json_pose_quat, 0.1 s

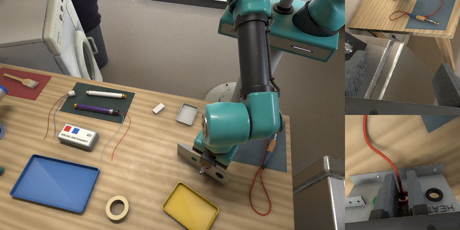R 791 -61 50, 0 0 -100, 17 99 0, 16. L 483 303 206, 70 -55 -45, -69 -38 -62, 94. Camera 1039 -57 628, -49 -23 -84, -41 91 -1
{"right": {"position": [0.791, -0.061, 0.050], "rotation": [0.002, -0.083, -0.997, -0.002], "gripper": 0.016}, "left": {"position": [0.483, 0.303, 0.206], "rotation": [0.024, -0.644, 0.555, -0.526], "gripper": 0.094}}

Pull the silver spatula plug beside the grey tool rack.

{"right": {"position": [0.792, -0.065, 0.049], "rotation": [0.002, -0.084, -0.996, 0.000], "gripper": 0.018}, "left": {"position": [0.483, 0.302, 0.206]}}
